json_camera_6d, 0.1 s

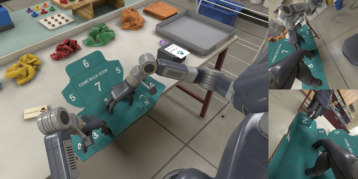R -59 76 985, -8 63 77, -89 30 -33, 81, tips 13 -1 124, 23 95 125, 7 95 126, -10 41 64, -21 40 58. L -143 185 825, -2 74 68, -61 53 -59, 83, tips 15 3 124, 24 -96 125, 6 -95 125, -10 -41 66, -22 -40 60. Base. Camera 1555, 0 -72 -69
{"right": {"position": [-0.059, 0.076, 0.985], "rotation": [0.441, 0.718, -0.539, -0.894, 0.299, -0.334], "gripper": 0.081, "thumb": [0.013, -0.001, 0.124], "index": [0.023, 0.095, 0.125], "middle": [0.007, 0.095, 0.126], "ring": [-0.010, 0.041, 0.064], "little": [-0.021, 0.040, 0.058]}, "left": {"position": [-0.143, 0.185, 0.825], "rotation": [0.795, 0.422, -0.437, -0.607, 0.531, -0.591], "gripper": 0.083, "thumb": [0.015, 0.003, 0.124], "index": [0.024, -0.096, 0.125], "middle": [0.006, -0.095, 0.125], "ring": [-0.010, -0.041, 0.066], "little": [-0.022, -0.040, 0.060]}, "base": [0.000, 0.000, 0.000]}

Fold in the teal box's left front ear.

{"right": {"position": [-0.057, 0.083, 0.993], "rotation": [0.443, 0.715, -0.542, -0.894, 0.305, -0.328], "gripper": 0.080, "thumb": [0.015, -0.001, 0.124], "index": [0.024, 0.095, 0.125], "middle": [0.007, 0.094, 0.125], "ring": [-0.010, 0.041, 0.064], "little": [-0.021, 0.040, 0.058]}, "left": {"position": [-0.128, 0.173, 0.840], "rotation": [0.771, 0.443, -0.458, -0.637, 0.511, -0.577], "gripper": 0.084, "thumb": [0.015, 0.003, 0.124], "index": [0.024, -0.095, 0.125], "middle": [0.006, -0.097, 0.125], "ring": [-0.010, -0.041, 0.066], "little": [-0.021, -0.040, 0.060]}, "base": [0.000, 0.000, 0.000]}
